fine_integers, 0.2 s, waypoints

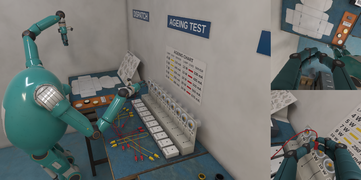R 668 -171 237, 92 38 -12, 36 -64 68, 6, tips 0 -11 145, 12 12 146, -12 12 146. L 330 511 467, 0 0 -100, 0 -100 0, 0, tips 0 6 145, 12 -3 146, -12 -3 146. Base. Camera -40 -1202 824, 47 76 -45, 84 -54 -3
66771,-17080,23702,18437,11869,19110,566,0,-1124,14479,1151,1153,14601,-1152,1151,14609,33015,51098,46683,-31405,-22,-15,0,0,577,14475,1151,-299,14644,-1151,-299,14644,0,0,0

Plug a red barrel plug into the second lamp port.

69828,-15507,19169,20478,8088,20711,0,0,-47,13995,1152,359,14280,-1152,338,14305,33008,51108,46673,-31415,-21,-17,49,0,379,14387,1152,-160,14591,-1152,-160,14591,-3,-8,0
